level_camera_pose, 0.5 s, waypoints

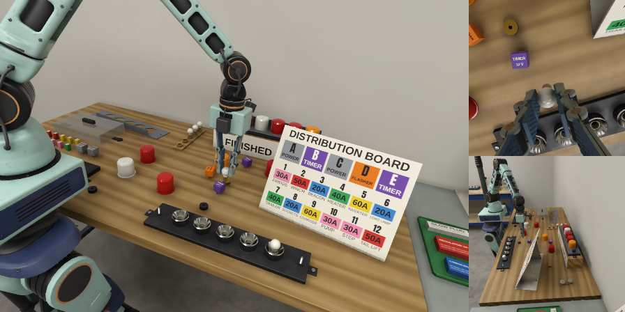R 9 424 677, -1 100 0, 90 1 -43, 23. Base. Camera 558, 4 49 87, 100 -8 0
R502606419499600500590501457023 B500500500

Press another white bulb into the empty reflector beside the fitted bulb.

R517614387499600500590500457012
